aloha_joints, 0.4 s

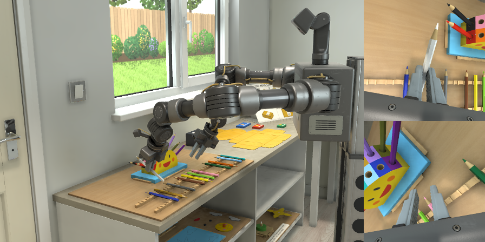R joints 94 9 -113 105 -70 -34 65, 570 -84 84, 53 -1 -85, -73 -51 -46, 22. L joints 93 37 -107 76 -43 12 -73, 695 237 126, 34 -43 -84, -51 -83 22, 9. Torso joints 670. Base. Camera 284 1664 614, 19 -96 -20, -98 -19 -2
[1.615, 0.639, -1.868, 1.320, -0.744, 0.202, -1.277, 0.08, 1.640, 0.160, -1.981, 1.824, -1.227, -0.593, 1.133, 0.20, 0.670, 0.000, 0.000, 0.000]

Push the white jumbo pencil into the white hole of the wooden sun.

[1.509, 0.657, -1.734, 1.419, -0.481, 0.097, -1.292, 0.00, 1.650, 0.103, -1.944, 1.738, -1.227, -0.346, 0.869, 0.20, 0.670, 0.000, 0.000, 0.000]
